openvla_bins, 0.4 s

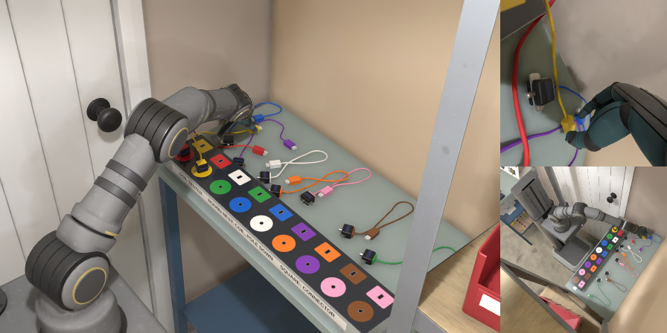R 3 -102 1587, 47 49 73, -36 -65 67, 13, tips 13 21 104, 13 56 105, 5 36 62. Base. Camera 1838, 1 -76 -65

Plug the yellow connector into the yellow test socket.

128 134 133 128 128 127 47 127 122 130 127 136 130 128 129 129 128 128 128
